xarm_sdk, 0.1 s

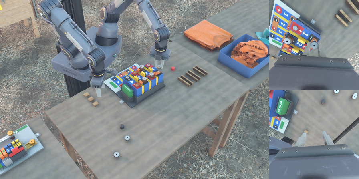R 371 -366 216, 1 0 -100, 34 -94 0, 57. L 534 3 178, 0 0 -100, 99 16 0, 24. Base. Camera 992 -1107 1213, -34 60 -72, 87 49 0
right.set_servo_cartesian([370.6, -366.1, 215.9, -180.0, -0.5, 19.6])
right.set_gripper_position(440)
left.set_servo_cartesian([533.9, 2.8, 178.0, 179.9, -0.1, 99.4])
left.set_gripper_position(188)
base.move(0.0, 0.0, 0.0)

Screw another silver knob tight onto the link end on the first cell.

right.set_servo_cartesian([370.8, -366.0, 215.8, -180.0, -0.5, 19.7])
left.set_servo_cartesian([533.6, 2.2, 172.3, 179.9, -0.1, 99.4])
left.set_gripper_position(10)
